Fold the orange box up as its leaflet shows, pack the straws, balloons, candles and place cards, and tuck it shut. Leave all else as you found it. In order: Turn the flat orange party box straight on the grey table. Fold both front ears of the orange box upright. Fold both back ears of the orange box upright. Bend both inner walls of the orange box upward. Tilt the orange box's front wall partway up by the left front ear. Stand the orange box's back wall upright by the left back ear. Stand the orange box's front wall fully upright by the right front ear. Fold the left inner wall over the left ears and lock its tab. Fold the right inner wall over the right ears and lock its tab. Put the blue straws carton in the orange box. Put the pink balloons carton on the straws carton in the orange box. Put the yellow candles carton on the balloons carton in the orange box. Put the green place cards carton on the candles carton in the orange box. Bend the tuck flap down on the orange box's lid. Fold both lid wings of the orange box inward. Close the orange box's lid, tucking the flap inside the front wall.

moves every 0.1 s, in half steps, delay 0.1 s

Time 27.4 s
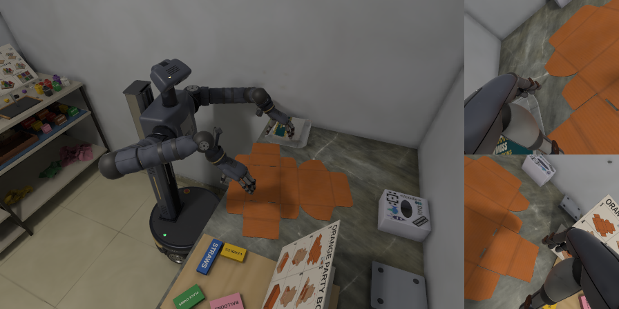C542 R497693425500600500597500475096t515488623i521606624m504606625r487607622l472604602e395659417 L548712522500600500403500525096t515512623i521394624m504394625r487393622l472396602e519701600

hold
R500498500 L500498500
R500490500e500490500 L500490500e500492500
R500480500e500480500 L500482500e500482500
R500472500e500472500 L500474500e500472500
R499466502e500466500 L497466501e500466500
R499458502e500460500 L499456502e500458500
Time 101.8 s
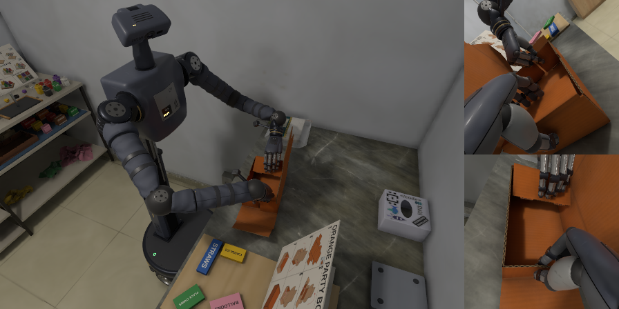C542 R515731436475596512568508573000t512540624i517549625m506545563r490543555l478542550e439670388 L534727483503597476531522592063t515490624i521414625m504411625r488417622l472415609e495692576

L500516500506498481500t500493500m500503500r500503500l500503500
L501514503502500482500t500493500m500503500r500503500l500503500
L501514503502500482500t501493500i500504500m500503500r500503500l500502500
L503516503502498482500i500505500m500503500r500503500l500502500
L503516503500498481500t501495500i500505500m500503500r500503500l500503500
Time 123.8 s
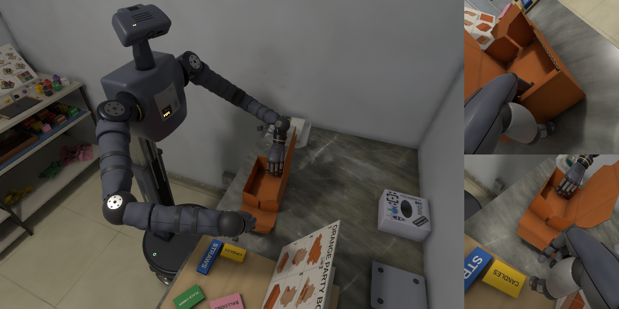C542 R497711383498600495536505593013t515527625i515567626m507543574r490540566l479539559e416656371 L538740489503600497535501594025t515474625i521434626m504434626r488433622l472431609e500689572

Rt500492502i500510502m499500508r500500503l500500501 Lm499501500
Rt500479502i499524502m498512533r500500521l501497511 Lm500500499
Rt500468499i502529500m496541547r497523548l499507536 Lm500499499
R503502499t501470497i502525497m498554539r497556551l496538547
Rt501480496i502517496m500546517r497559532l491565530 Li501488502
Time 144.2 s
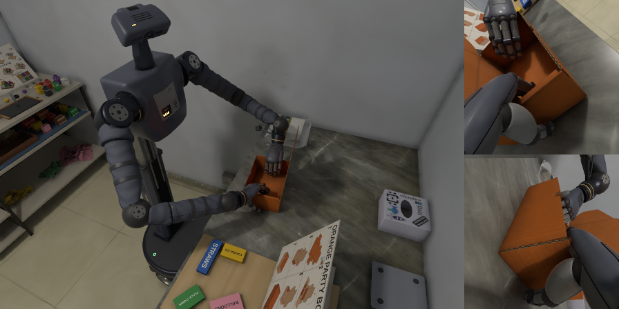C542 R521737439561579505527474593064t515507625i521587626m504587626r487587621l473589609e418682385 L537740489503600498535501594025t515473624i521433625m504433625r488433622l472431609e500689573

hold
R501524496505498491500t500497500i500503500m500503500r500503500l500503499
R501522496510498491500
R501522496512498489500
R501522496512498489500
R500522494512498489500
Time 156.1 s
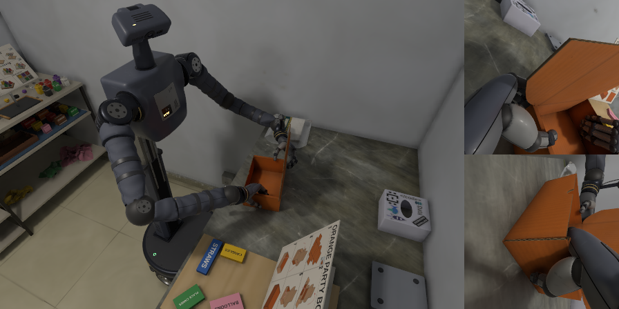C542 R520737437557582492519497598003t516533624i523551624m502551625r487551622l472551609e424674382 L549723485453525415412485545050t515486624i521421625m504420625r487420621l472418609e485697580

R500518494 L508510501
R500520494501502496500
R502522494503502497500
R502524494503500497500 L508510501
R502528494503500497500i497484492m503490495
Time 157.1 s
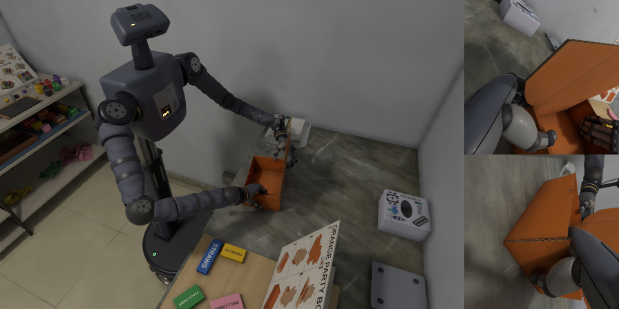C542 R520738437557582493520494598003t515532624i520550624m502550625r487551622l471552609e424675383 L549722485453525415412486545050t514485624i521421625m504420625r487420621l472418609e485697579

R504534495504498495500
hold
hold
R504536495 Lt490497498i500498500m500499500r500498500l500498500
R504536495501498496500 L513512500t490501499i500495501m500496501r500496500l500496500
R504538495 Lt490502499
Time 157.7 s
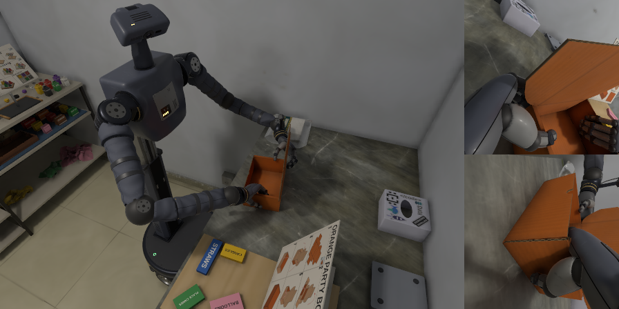C542 R521738437557582493521493598003t515532624i520550624m501550625r487551622l471552609e425675382 L549722485453525415412486545051t514485624i521420625m504420625r487419621l472417609e485697579

Lt490502499i500498500l500498500
L511512499t490501499m500499500
Lt491502499
R501538496
hold
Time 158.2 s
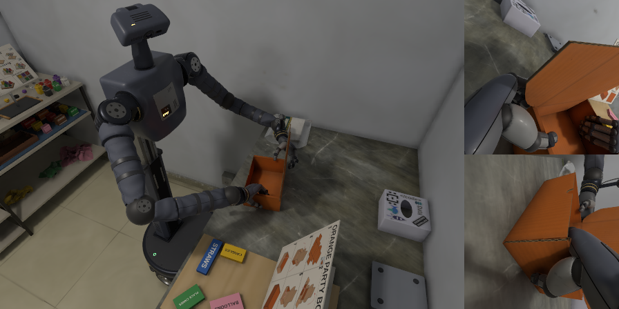C542 R521738437557582493520494598003t515532624i520550624m501551625r487551622l471552609e425675383 L550722485453525415412486545057t514489625i521417625m504416626r487416621l472414609e485697579

hold
Rt505537483i499485493 Lt491501498
R499538496502498494500t505534485i499487494m503491495r501495498
Rt504531487i499489495m503492496
Rt504530488
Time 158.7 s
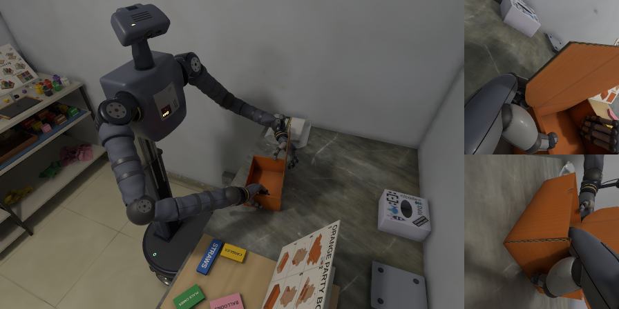C542 R521738437557582494520493598003t514532624i518550624m503551625r487551622l471552609e425675383 L550723485453525415412486545058t514490624i521417625m504416626r487416621l472414609e485697579

Rt504528489i502490496m502492496
Rt504527489 Lt492501499
Rt503527490i500491496m501493496r501495498
Rt503524492i499492496m501493497r501496498l501498500 Lt492500500
R497538495t501511497i499496498m500497498r500498499l501499500
Rt500500499i500501500m500501500r500501500l500501500
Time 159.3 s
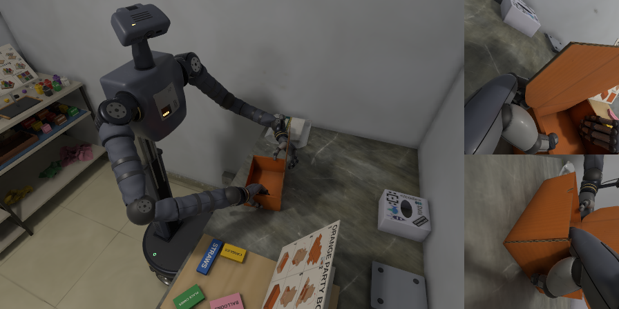C542 R521738437558581494520493598004t514532624i521550624m504551626r487552622l471552610e425675383 L550723485453525415412486545059t515491624i521417625m504416626r487416621l472414609e485697579

Rt500499500i500502500m500502500r500502500
Rt500498500i500503500m500503500r500503500l499503499
Rt501497500i500504500m500504500r500504500l499504500 Lt492499499
Rt501493500i500511501m500513500r501510500l500512500
Rt501487499i500518501m500514499r500520500l502516500
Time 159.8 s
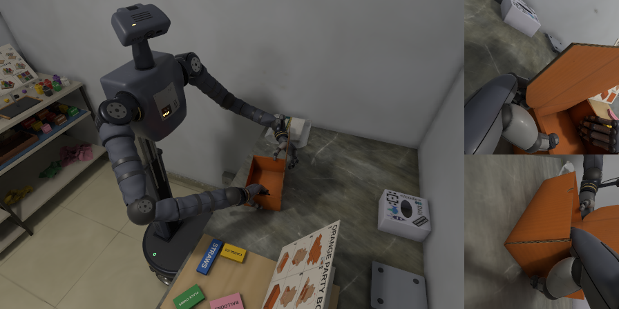C542 R521738437557582494521492598012t514528624i521555624m503555625r487556622l470556609e425675383 L550723485453525415412485545060t515491624i521417625m504416626r487416621l472414609e485697579

Rt501492500i500516501m501513500r500516499l501516500 Lt492498499
Rt500498500m501510500r500509499
Rr500503499l501506500 Lt493498499
Rt500502500m500503500
Lt493498500
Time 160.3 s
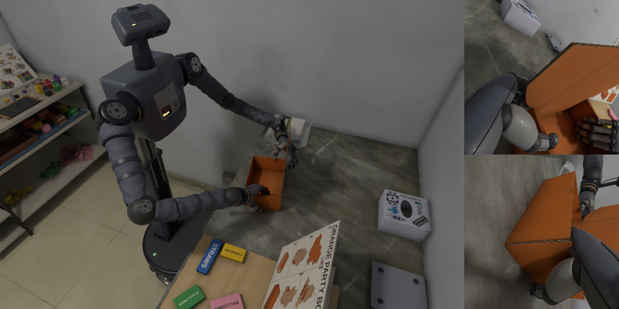C542 R521738437556582495521492598038t515520624i521572625m504573625r487573621l472575609e425675383 L550723485453525415412486545059t515491624i521417625m504416626r487416621l472414609e485697579

hold
R498532493501498492500
hold
R498532493501498492500
Lt493497499
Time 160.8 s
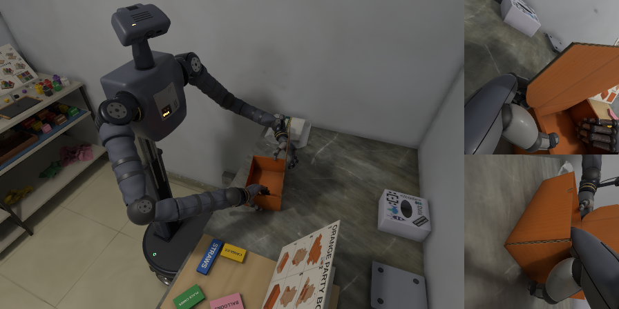C542 R521738438557582496521491597037t515520624i521572625m504573625r487574621l473576609e424676383 L550723485453525415412486545059t516491625i521417625m504416626r487416621l472414609e485697579

hold
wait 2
R496488486t500494500i500507500m500506500r500506500l500506500
R496442482t500488500i500513500m500512500r500512500l500509500e478470471
R499404483i500511500e480454466 Lt492497499
R496396486502500494500e483452469
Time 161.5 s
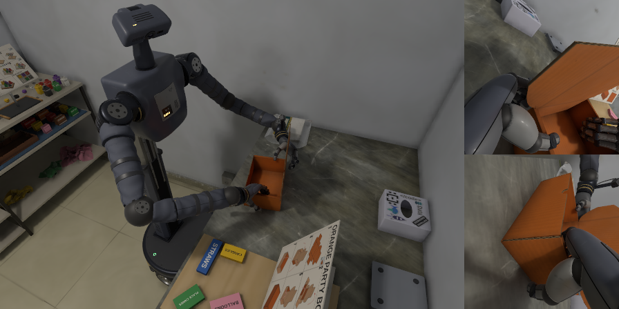C542 R521730435558581495520491598054t515513624i521582625m504581625r487582621l473583610e422670378 L550723485452525416412485545061t517493624i521417625m504416626r487416621l472414609e485697579

R487414481504510499500l500503500e474458470
R480440472508520503500l500503500e465466473 Lt492494499
R474472464511528506500
R471494461512532508500
R468506464512534508500
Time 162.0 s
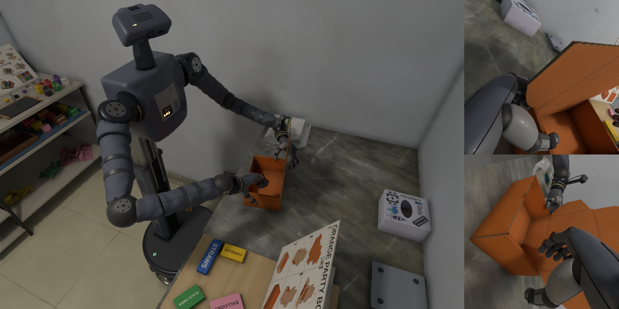C542 R515714427555583491536486592061t515508624i521585625m504585625r487586621l473588609e412662372 L550723485452525416412485545059t516491624i521417625m504416626r487416621l472414609e485697579

R468504464512534508500 Lt491495500
R468506464512534508500
R470506463512534508500
R470506463512534508500
R469506462512534508500
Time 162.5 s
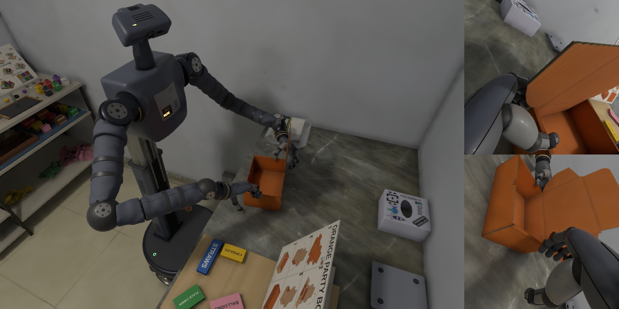C542 R506715417545588485564480574061t515508624i521585625m504585625r487586621l473588609e399664371 L550723485452525416412485545059t516491625i521417625m504416626r487416621l472414609e485697579

R469506462512534508500
R469506462511532510500
R470504463511532510500 Lt492494499
R471506461512534508500
R469506462512534508500
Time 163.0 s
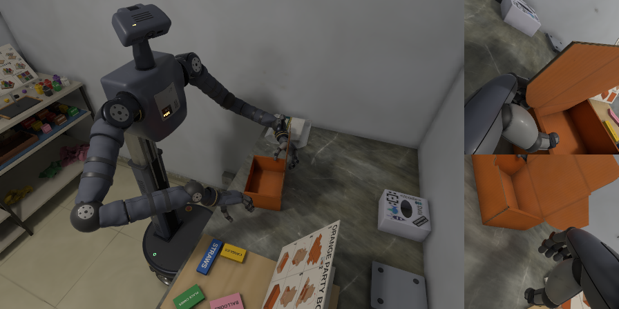C542 R496716407532593483585480548061t515508624i521585625m504585625r487586621l473588609e388663371 L550723485452525416412485545059t516490625i521417625m504416626r487416621l472414609e485697579

R469506462512534508500
R469506460511534510500
R471506461511534510500
R471504461512534508500 Lt491495499
R469504462512534508500
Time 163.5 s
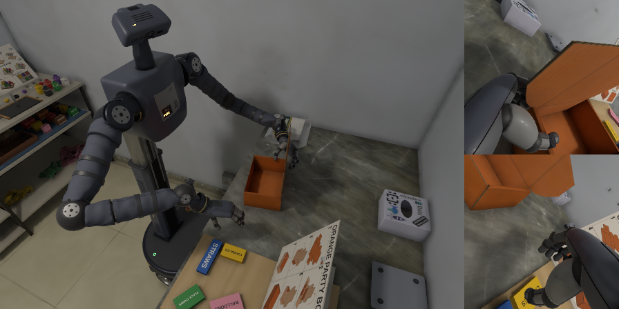C542 R487717396519597485597483516061t515508624i521585625m504585625r487586621l473588609e380660371 L550723485452525416412485545059t516490625i521417625m504416626r487416621l472414609e485697579

R469506462512534508500
R469506460511532510500
R469506460511532510500
R469508460512534508500
R471514461512534508500
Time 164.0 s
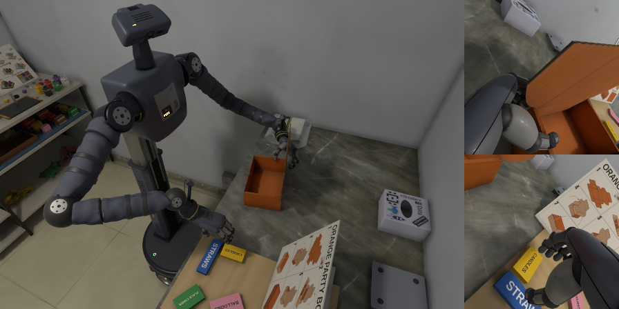C542 R477718386508599492598491484061t515508624i521585625m504585625r487586621l473588609e374655370 L550723485452525416412485545059t516490624i521417625m504416626r487416621l472414609e485697579

R469526460511532510500
R476552466510528508500e496500501
R481572475506522506500
R492552487
hold
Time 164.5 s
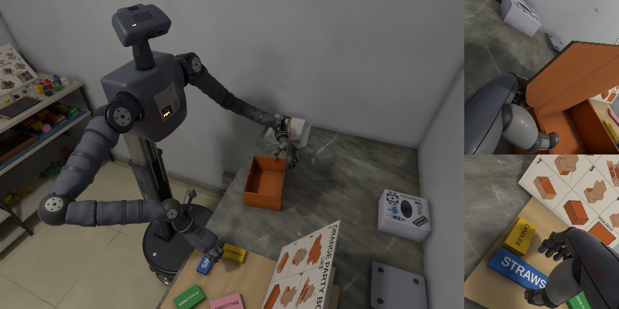C542 R470730377500600500591500459061t515508624i521585625m504585625r487586621l473588609e372657371 L550723485452525416412485545059t516490624i521417625m504416626r487416621l472414609e485697579

R502502501500500500500
hold
R502502501t500505500i500496500m500496500r500495500l500497500
R503514499t500506500i500495500m500495500l500496500
R503526499i500495500m500495500r500495500l499496500
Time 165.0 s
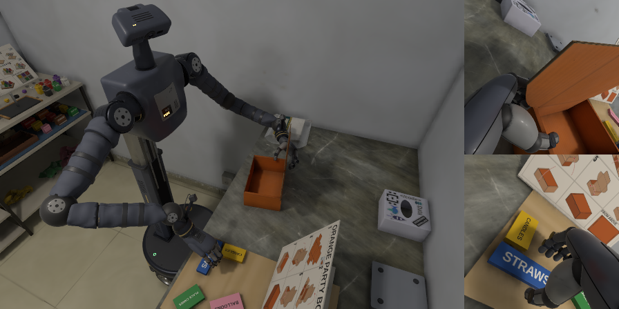C542 R470731377500600500591500459057t515511624i521583625m504583625r487583621l473585610e373657371 L550723485452525416412485545059t516490624i521417625m504416626r487416621l472414609e485697579

R503532499t500504500i500495500m500495500r500495500l499497500
R503530499t500504500i500495500m500495500r500495500l500497500
R503520499t500504500i500495500m500495500r500495500l500496500
Rt500504500i500495500m500495500r500495500
Rt500504500i500495500m500495500r500495500l500497500
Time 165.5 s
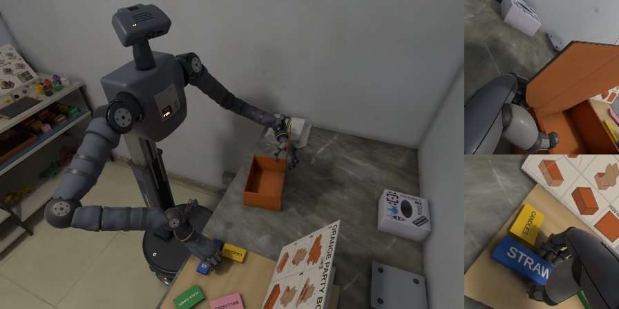C542 R470738377500600500591500459043t515517624i521575625m504575625r487576621l473580610e374661372 L550723485452525416412485545059t516490624i521417625m504416626r487416621l472414609e485697579

Rt500504500i500495500m500495500r500495500l500496500
Rt500504500i500495500m500495500r500495500
Rt500501500i500499500m500500499r500495500l500493500
Rt500506499i500498499m500500499r500498500l500493500
Rt501512498i500496499m500499499
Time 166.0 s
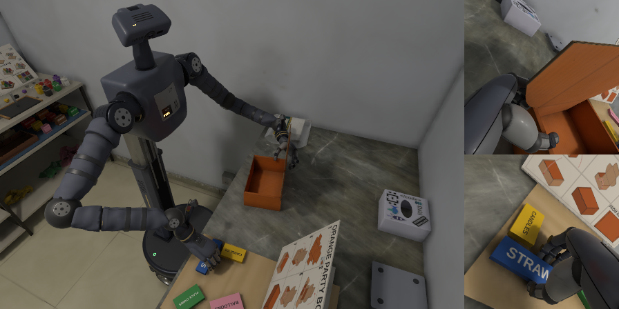C542 R470738377500600500591500459038t515518625i521571626m504571625r487569622l473573610e374661372 L550723485452525416412485545059t516490624i521417625m504416626r487416621l472414609e485697579

Rt501513498i500495499m500498500
Ri500494499m500497500l500498500
Rt500511498m500496499
R502500501i500493499m500496499
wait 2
R506456502
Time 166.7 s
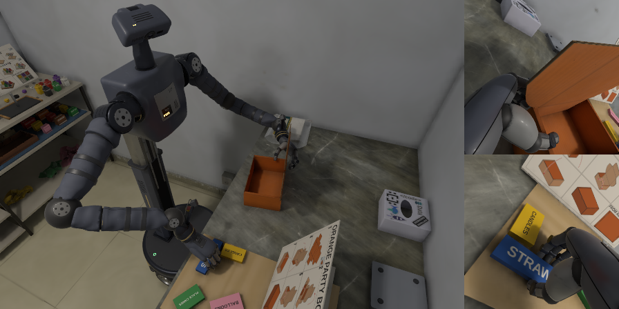C542 R470738377500600500591500459035t516520624i521571626m504571625r487570622l473568610e373661372 L550723485452525416412485545059t516490624i521417625m504416626r487416621l472414609e485697579

R510414508
R529408520
R552428539500496500500
R572454554500494500500
R581474559500494500500
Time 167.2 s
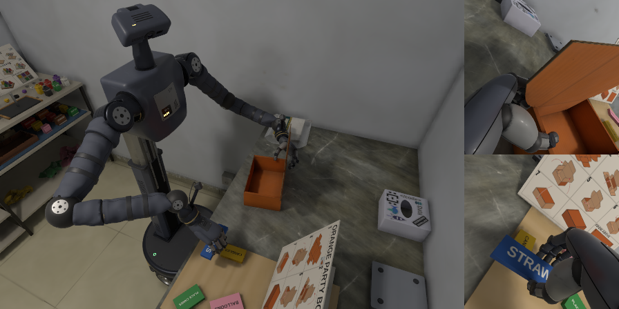C542 R479718385501600500592499461035t516520624i521571626m504571625r487570622l473568610e380661371 L550723485452525416412485545058t516490624i521417625m504416626r487416621l472414609e485697579

R584482562500494500500 Lt491496499
R586484565500492500500t499511498r501498499e596546516
R583484566500492500500
R581484567500494500500
R574486574500494500500
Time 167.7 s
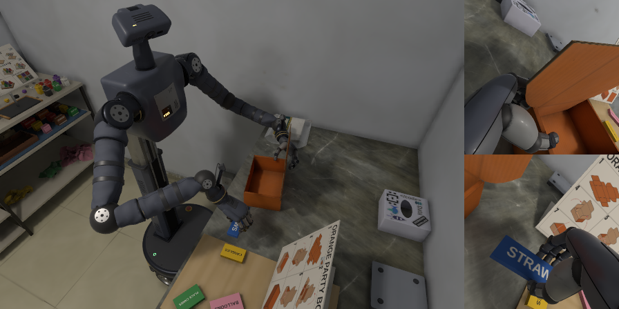C542 R502714402501600500594499467035t515520624i521571626m504571625r488570621l473568610e405674376 L550723485452525416412485545059t516490624i521417625m504416626r487416621l472414609e485697579

R570490581500494500500
R562492586500494500500
R553494592500494500500
R544496593e573512546
R537500597500496500500
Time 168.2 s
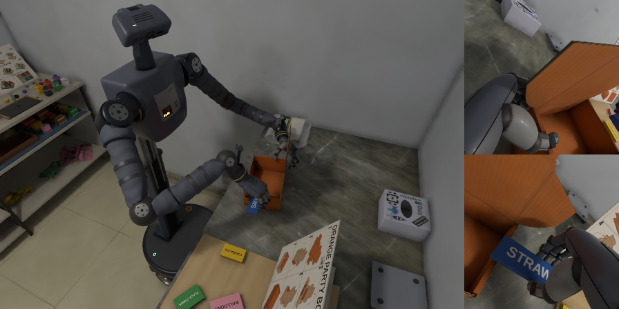C542 R517712426500600500596500472035t515520624i521571626m504571625r488570621l473568610e428680388 L550723485452525416412485545059t516490624i521417625m504416626r487416621l472414609e485697579

R534500600500494500500
R531502601500494500500
R532508599501496498500
R530520592501496498500t499511498r500499500e549510561
R523552569500496500500e528516548
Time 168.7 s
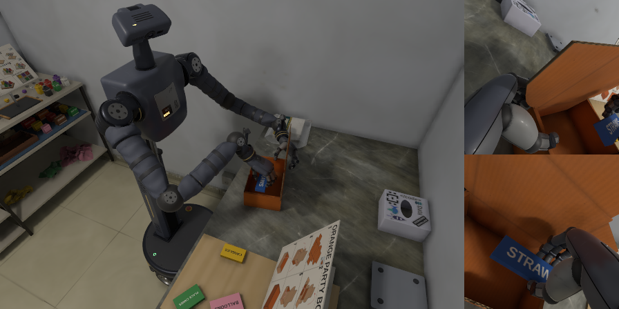C542 R525713453501600500597499476035t515520624i521571626m504571625r488570621l473568610e444683404 L550723485452525416412485545059t516490624i521417625m504416626r487416621l472414609e485697579

R515580543
R506600519
R503600505
R501580498
R501552498
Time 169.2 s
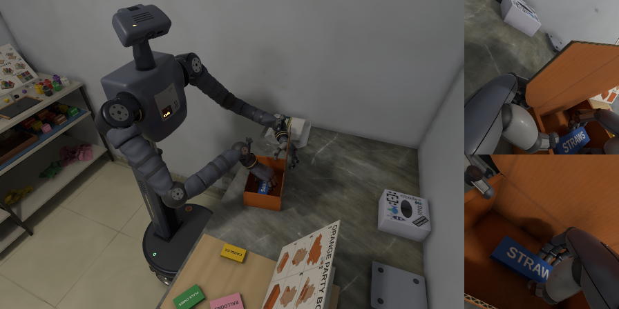C542 R527736459500600500597500477035t515520624i521570626m504571625r487571622l473568610e441691411 L550723485452525416412485545059t516490624i521417625m504416626r487416621l472414609e486697579

R503524499
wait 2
Rt500508499i500495499m500497500
Rt500503500i500498500m500499500r500499500
Rt500499500i500501500m500501500r500501500l500501500
Rt500498500i500502500m500502500r500502500l500503500 Lt491496500
Rt500497500i500504500m500504500r500504500l500504500
Rt500496500i500504500m500505500r500505500l500505500
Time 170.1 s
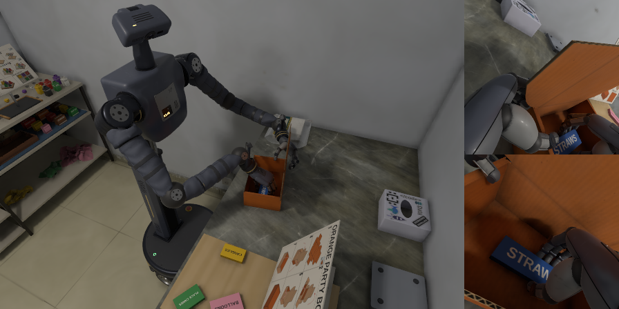C542 R527739459501600500597499477039t515518625i521572626m504572625r487572622l473570610e441692412 L550723485452525416412485545059t516490625i521417625m504416626r487416621l472414609e485697579

Rt500490500i500512500m500512500r500513500l500518500 Lt491495499
Rt500483500i500519500m500518500r500516501l499523497
Rt500486500m500516500r500516500
Rl500507497
hold
